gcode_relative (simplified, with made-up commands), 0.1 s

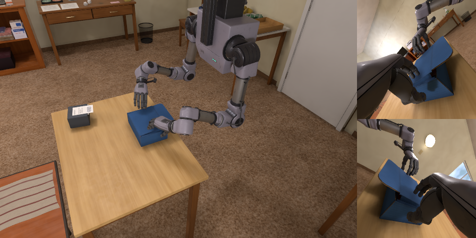R 420 -123 848, 23 40 -89, 29 84 46, 51, tips 15 14 124, 23 79 125, 5 80 125, -14 80 121, -35 80 109. L 424 102 841, 27 -37 -89, -28 86 -44, 49, tips 15 -15 125, 23 -78 126, 5 -78 126, -14 -79 122, -35 -78 110. Base. Camera 763 985 1702, -35 -68 -64, -89 45 2

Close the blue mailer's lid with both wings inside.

T1 G91 G1 X-3.7 Y0.3 Z9.4 A3.0 B3.7 C1.3 S68.9
T1 M100 (thumb) 0.0 -3.2 0.0
T1 M100 (index) 0.1 3.4 0.0
T1 M100 (middle) 0.0 3.2 0.0
T1 M100 (ring) -0.2 3.7 0.0
T1 M100 (little) -0.3 3.3 0.1
T2 G91 G1 X0.0 Y0.0 Z0.0 A0.0 B0.0 C0.0 S48.0
